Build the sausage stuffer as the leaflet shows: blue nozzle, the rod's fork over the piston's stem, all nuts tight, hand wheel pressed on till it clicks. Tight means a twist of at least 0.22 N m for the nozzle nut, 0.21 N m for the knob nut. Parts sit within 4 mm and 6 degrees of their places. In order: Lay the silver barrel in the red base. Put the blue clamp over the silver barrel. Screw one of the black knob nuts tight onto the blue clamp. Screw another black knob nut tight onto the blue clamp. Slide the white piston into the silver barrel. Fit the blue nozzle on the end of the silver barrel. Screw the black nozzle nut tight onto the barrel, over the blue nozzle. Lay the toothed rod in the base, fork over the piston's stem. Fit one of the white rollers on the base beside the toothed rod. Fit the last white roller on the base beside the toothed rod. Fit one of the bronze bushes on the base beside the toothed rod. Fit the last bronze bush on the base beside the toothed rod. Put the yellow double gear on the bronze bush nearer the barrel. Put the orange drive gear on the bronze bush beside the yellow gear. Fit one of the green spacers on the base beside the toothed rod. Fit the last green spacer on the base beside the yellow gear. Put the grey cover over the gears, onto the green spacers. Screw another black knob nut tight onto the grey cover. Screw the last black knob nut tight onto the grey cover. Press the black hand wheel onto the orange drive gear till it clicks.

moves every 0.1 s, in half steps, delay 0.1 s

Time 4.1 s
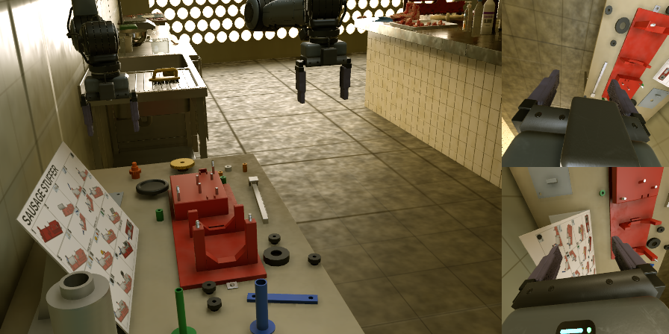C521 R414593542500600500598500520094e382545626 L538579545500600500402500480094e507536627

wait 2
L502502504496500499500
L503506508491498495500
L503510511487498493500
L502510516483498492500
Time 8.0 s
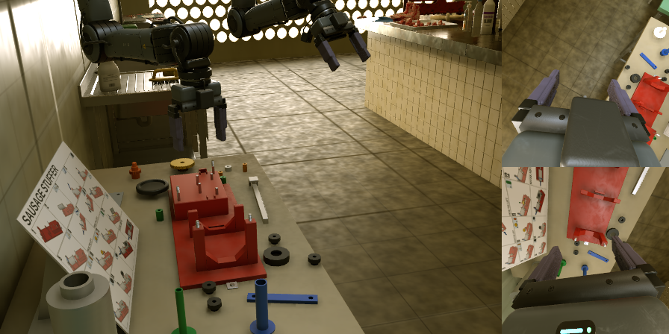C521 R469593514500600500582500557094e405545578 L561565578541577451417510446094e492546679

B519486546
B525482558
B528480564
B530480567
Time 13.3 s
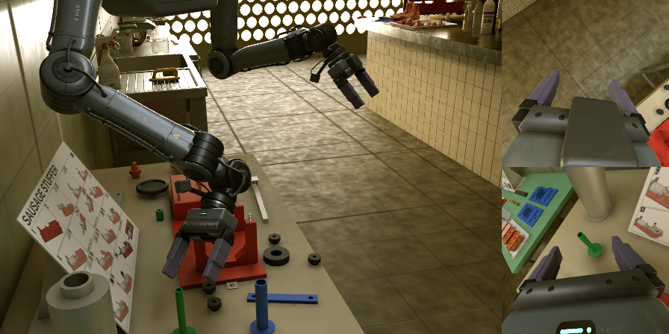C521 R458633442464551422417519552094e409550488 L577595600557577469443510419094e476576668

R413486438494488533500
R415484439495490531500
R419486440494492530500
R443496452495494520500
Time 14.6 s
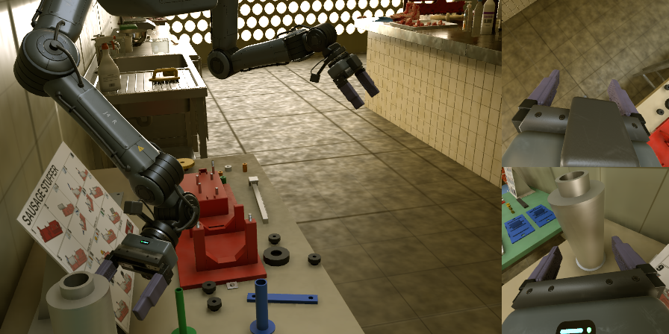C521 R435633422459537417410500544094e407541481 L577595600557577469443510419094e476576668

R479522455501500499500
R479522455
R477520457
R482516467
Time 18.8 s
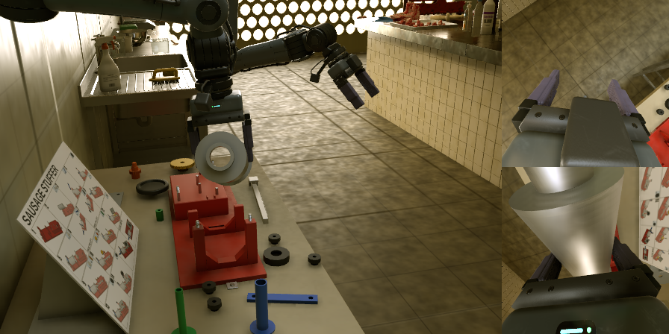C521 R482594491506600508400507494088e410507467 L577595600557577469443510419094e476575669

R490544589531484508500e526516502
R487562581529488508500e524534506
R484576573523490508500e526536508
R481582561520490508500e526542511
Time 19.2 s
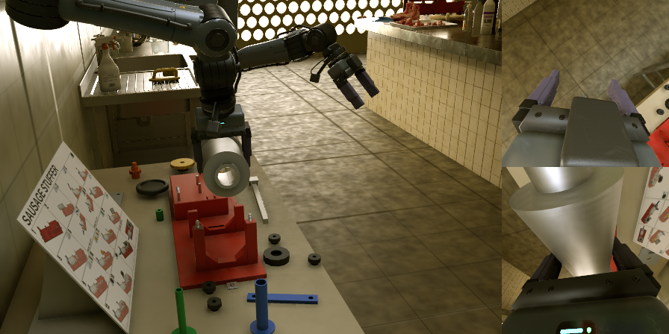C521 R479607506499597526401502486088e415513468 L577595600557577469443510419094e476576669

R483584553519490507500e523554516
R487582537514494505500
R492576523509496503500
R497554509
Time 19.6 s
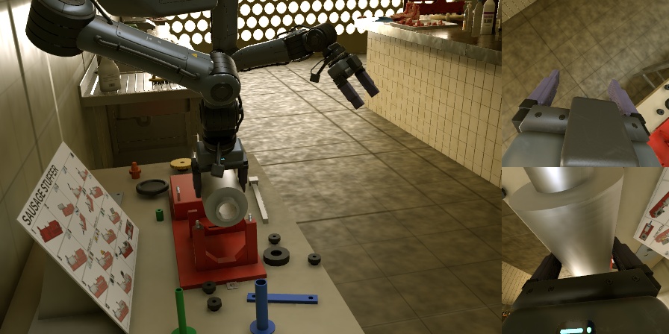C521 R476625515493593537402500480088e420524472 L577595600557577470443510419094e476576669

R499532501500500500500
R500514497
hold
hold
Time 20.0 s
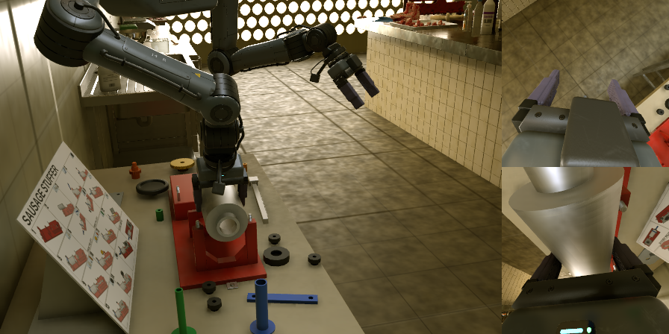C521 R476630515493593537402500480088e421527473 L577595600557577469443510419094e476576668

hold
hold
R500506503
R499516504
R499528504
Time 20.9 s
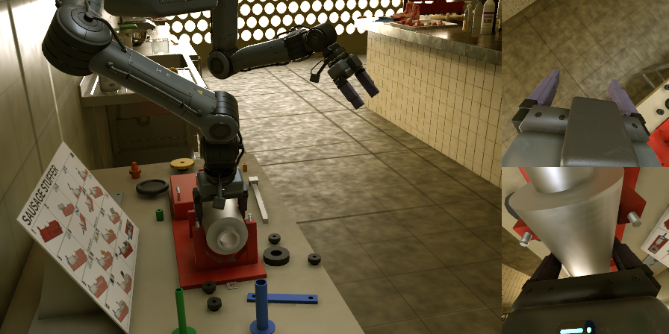C521 R476642517493593537402500480088e424532476 L577595600557577469443510419094e476576669

R501520496
R501510499
hold
hold
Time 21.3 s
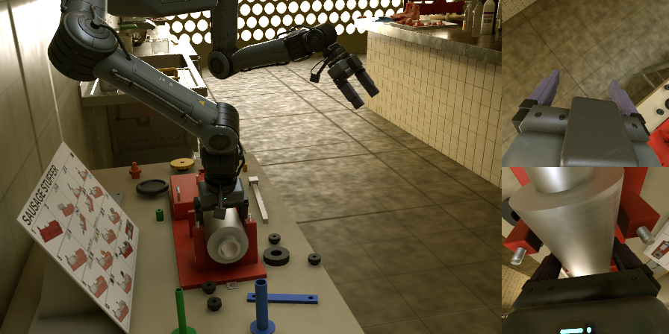C521 R476645516493593537402501480088e425534477 L577595600557577469443510419094e476576669

R500496497
hold
hold
R500498497
R501502496
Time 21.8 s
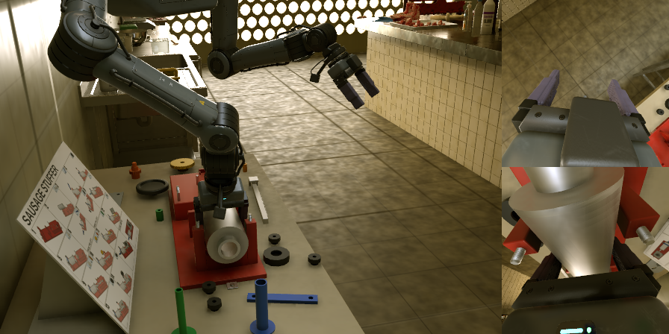C521 R476645516493593537402501481088e424534477 L577595600557577469443510419094e476576668

R503506494
R501508496
R500508497
R500510497
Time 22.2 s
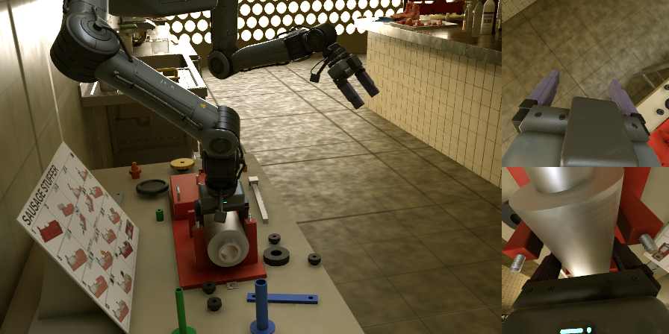C521 R476647516493593537402501480088e425535478 L577595600557577469443510419094e476576668

R501508499
hold
hold
R501502499500502500510
hold
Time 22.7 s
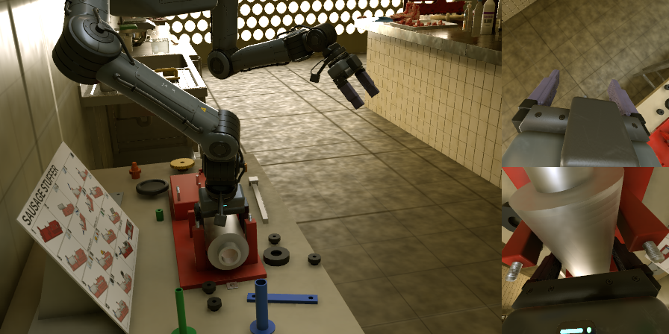C521 R476648516493593537402500481088e426536478 L577595600557577469443510419094e476576668

hold
hold
R499500501500500500500
hold
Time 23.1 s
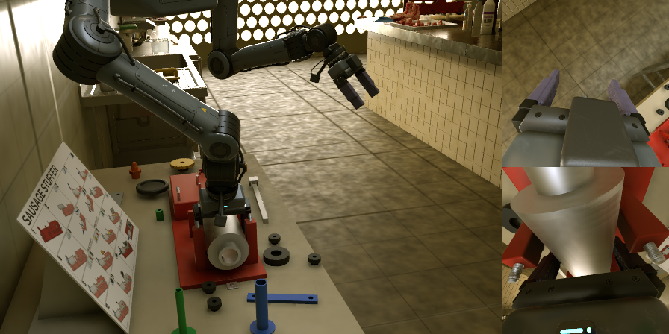C521 R476648516493593537402500481094e426536478 L577595600557577469443510419094e476576668

hold
hold
R500486494
R502468486
R505448477
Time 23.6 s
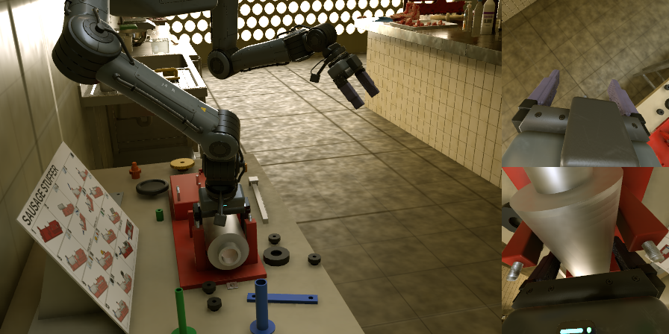C521 R476645514493593537402500481094e425534477 L577595600557577469443510419094e476576668

R505434474500498500497
R508424474499492499500
R509418476497486497491e495452479
R512412478494476495500
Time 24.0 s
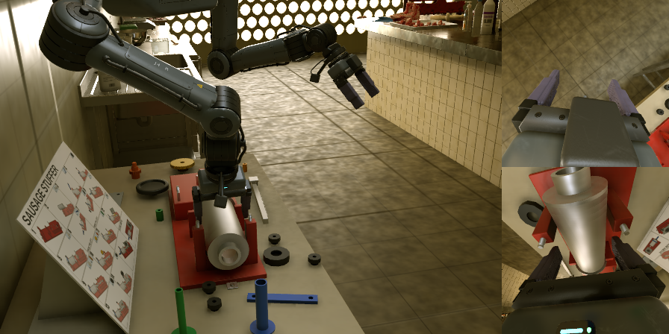C521 R477631509493593535403501477093e422525472 L577595600557577469443510419094e476576668

R516412477493468493494
R523424470493466493500
R531440461493466493494e527456489
R541458451493466493500e544452492
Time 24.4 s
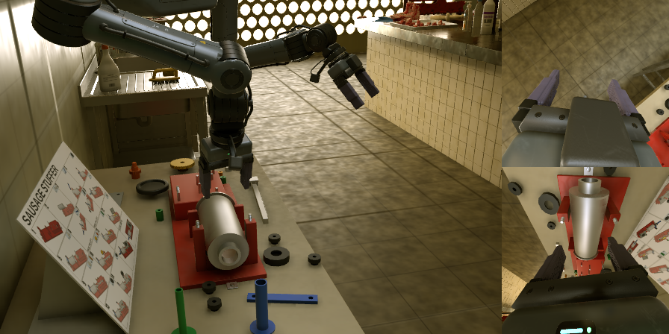C521 R482613503491595528411505455074e425515469 L577595600557577469443510419094e476576669

R549472439493466493494e551462498
R554486430493466493500e554472504
R559498429493464493494e557476510
R557510430491464492500e558488514
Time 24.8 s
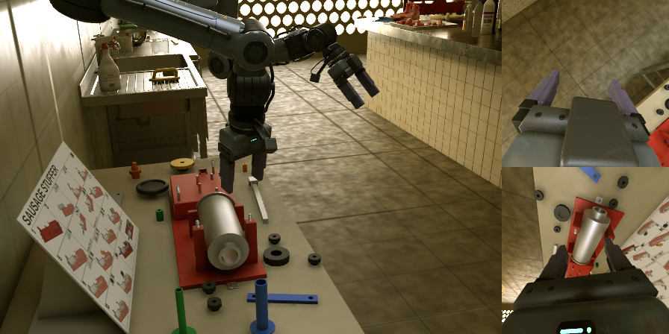C521 R494608487490598520429506430062e437508470 L577595600557577469443510419094e476576669

R552522436491466492494e553498517
R542538446491468492500
R534552458493466490494
R523568470491466492500
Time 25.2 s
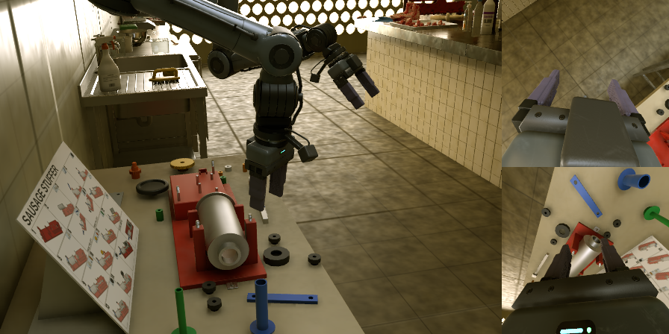C521 R504614476491599512447506416050e447509474 L577595600557577469443510419094e476576669

R516582480491466492494
R511594488491466492500
R507600490493466490495
R505602491493468490500
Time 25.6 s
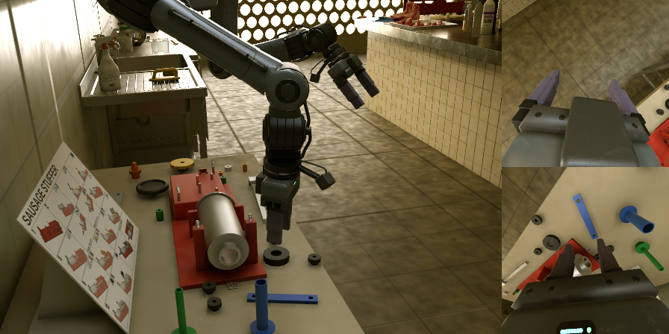C521 R508635471496600504474503403039e454519480 L577595600557577469443510419094e476576669

R505598494491470492500
R504574498494480495500
R500548500497492497500
R497524500
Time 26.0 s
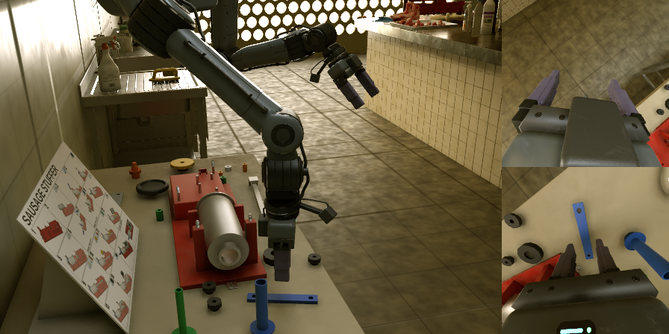C521 R509651470499600500490500401039e459529488 L577595600557577469443510419094e476576669

hold
hold
hold
R499518501
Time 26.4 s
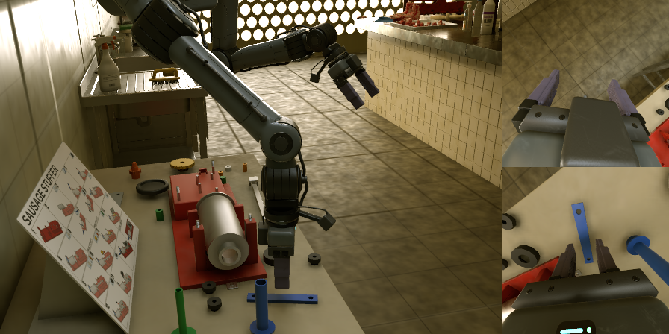C521 R509652470500600500490500401039e459530488 L577595600557577469443510419094e476576669

R499536504
R499542507
R499538501
R500532497
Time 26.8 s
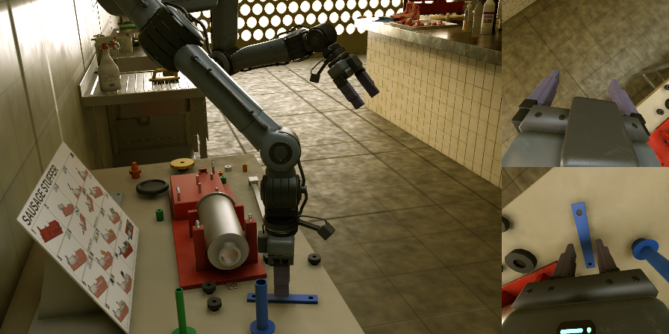C521 R508659471499600500489500401039e462537496 L577595600557577469443510419094e476576669

R500524500
R501512501
hold
hold
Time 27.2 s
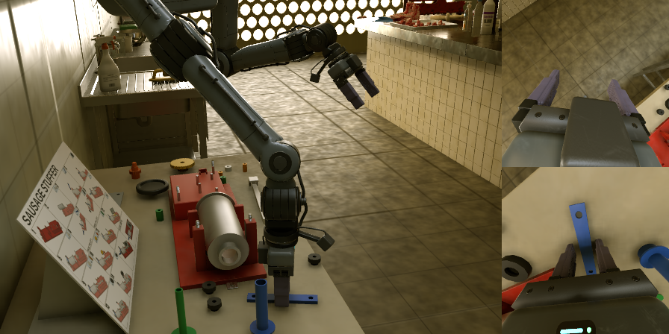C521 R508663471500600500490500401039e464541501 L577595600557577469443510419094e476576669

R500500500501500499470
hold
hold
hold
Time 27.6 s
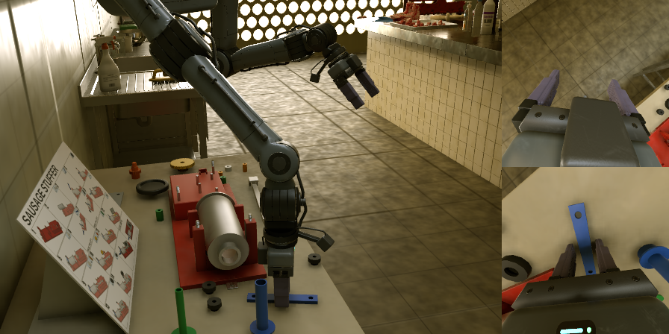C521 R508663471500600501490501401029e463541500 L577595600557577469443510419094e476576669

hold
hold
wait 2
R500484500
R500464500
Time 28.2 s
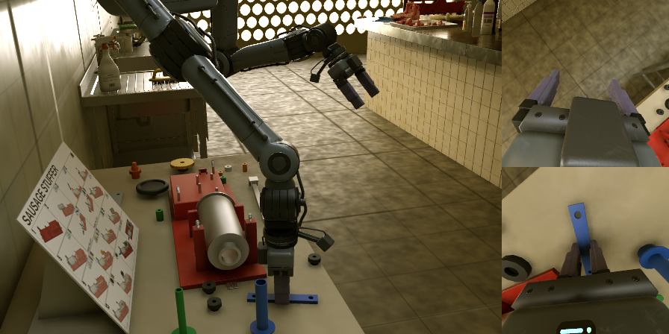C521 R508663471500600501490501401021e462539498 L577595600557577469443510419094e476576669

R497436497500496500500
R493414504500492500500
R492400509500490500500
R488398513501488501500e461418442
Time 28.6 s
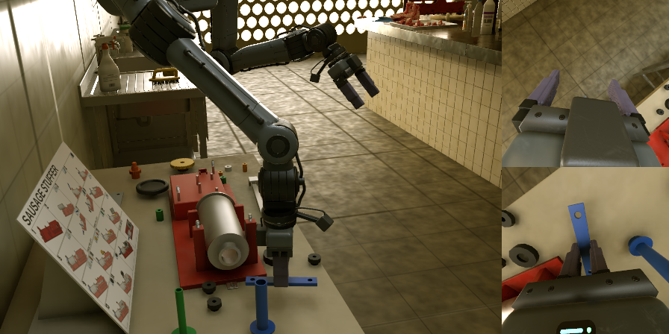C521 R507645472501600499495499400021e453524482 L577595599557577469443510419094e475576668

R479402522501486501500
R467410532501486501500
R451430550501486501500
R438452563501484501500
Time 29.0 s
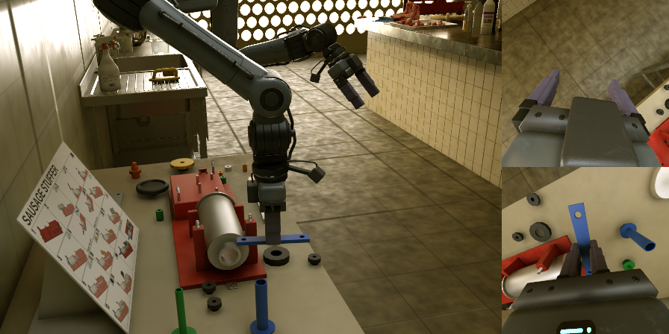C521 R502627477501600500504500400021e442509472 L577595599557577469443510419094e475576668

R430476571501484501500
R427494574501486501500
R427508574500488500500
R434516567500490500500e476506496
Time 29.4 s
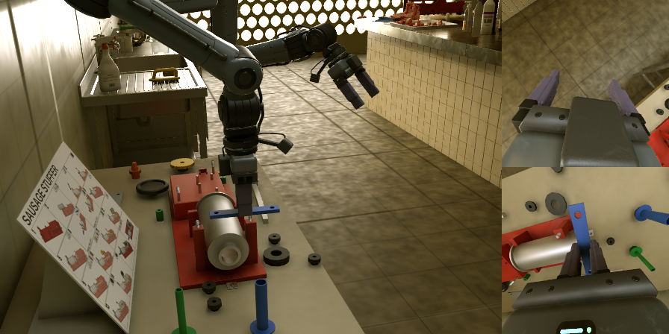C521 R484623495501600500516500401021e432508469 L577595600556577469443510419094e475576668

R459524541501492501500
R486526515
R497518503
hold
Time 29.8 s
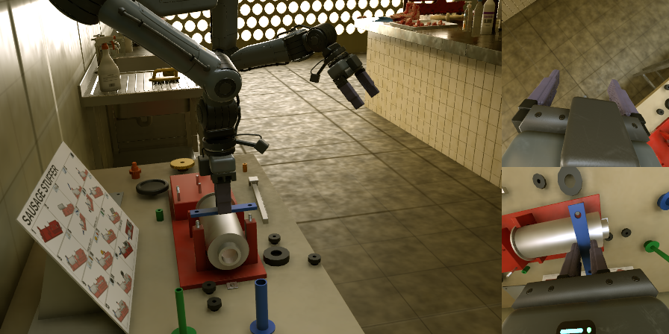C521 R479628501500600500520500402021e431510469 L577595600557577469443510419094e476576669

hold
hold
R500502500
R500506500
R499510501
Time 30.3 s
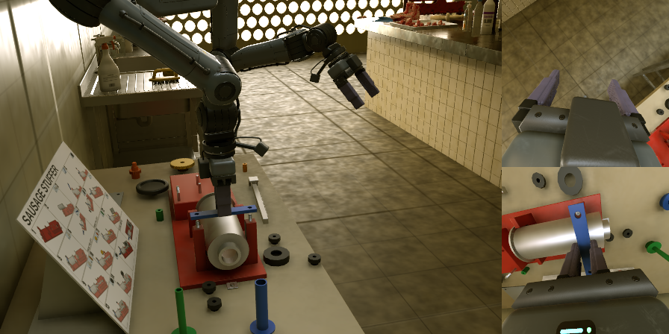C521 R479628501500600500520500402021e431510469 L577595600557577469443510419094e476576669

R499510501
R500512500
R500512500
R500510500
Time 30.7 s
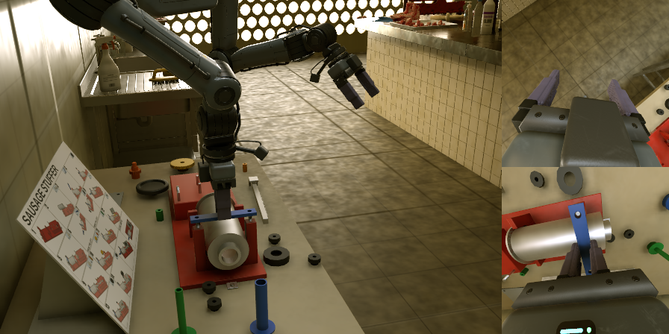C521 R479631501500600500520500402021e432512470 L577595600557577469443510419094e476576669

R500510500
R500510500
R500510500
R500510500
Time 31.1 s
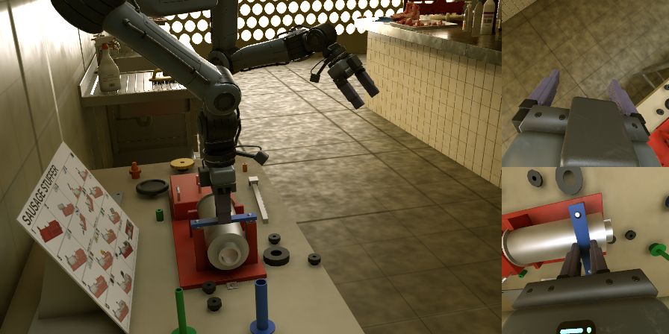C521 R479633501500600500520500402021e432513470 L577595600557577469443510419094e476576669

R500508500
R500504500
hold
hold
R500500500
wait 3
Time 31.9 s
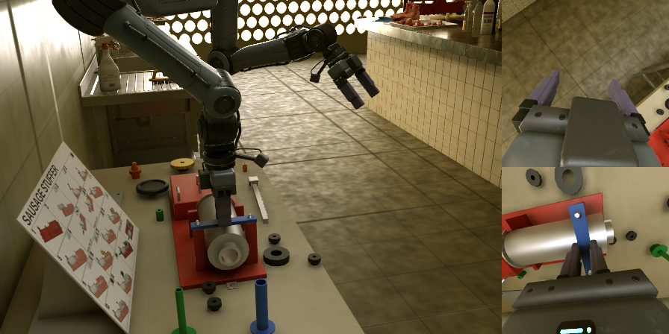C521 R479634501500600500520500402021e433514470 L577595600557577469443510419094e476576669

R500500500500500500510
R500500500500500500509
hold
hold
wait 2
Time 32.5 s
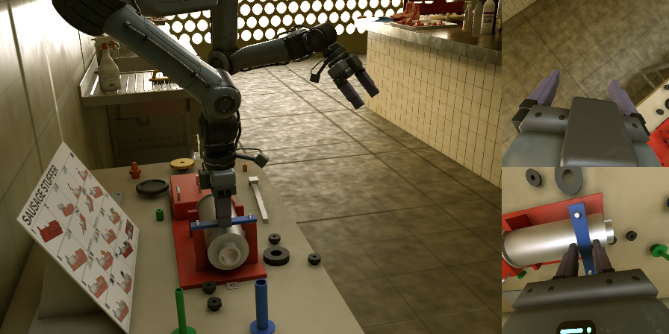C521 R479634501500600500520500402030e433514470 L577595600557577469443510419094e476576669

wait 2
R500486500
R504470501
R527462501500504500500
R551464501500506500504
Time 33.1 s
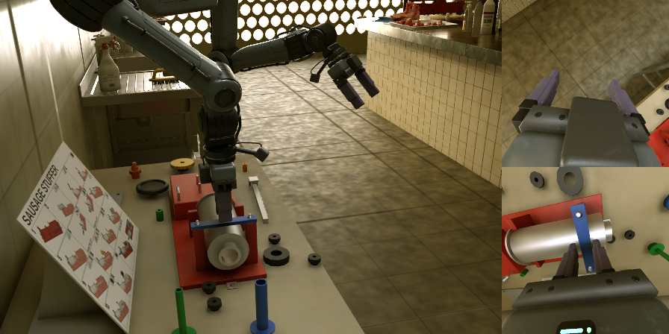C521 R482628501500600500518500402030e433511470 L577595599557577469443510419094e476576669

R578478505500508500500
R596492506500510500507
R604498510500512500500
R602502508499512501505
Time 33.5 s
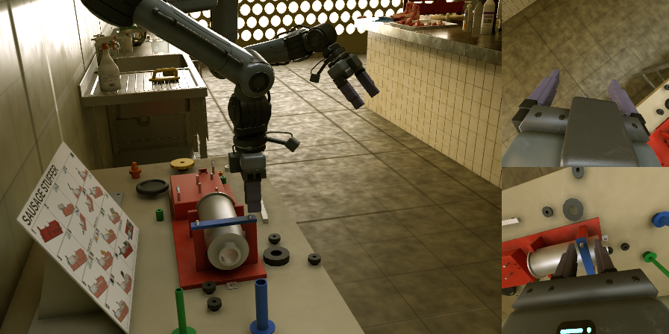C521 R503626502500600500510500400039e447512475 L577595600557577469443510419094e476575669

R601508507499512501500
R601518507500512500503
R585542506499512499500
R567566505499514499503
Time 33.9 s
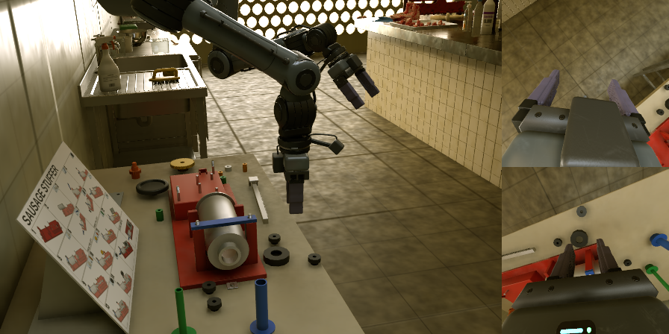C521 R524633504500600500500500400045e465518487 L577594600557577469443510419094e476575669

R541586503500512500500
R524592501499510499500
R510574498
R503546500499502499500
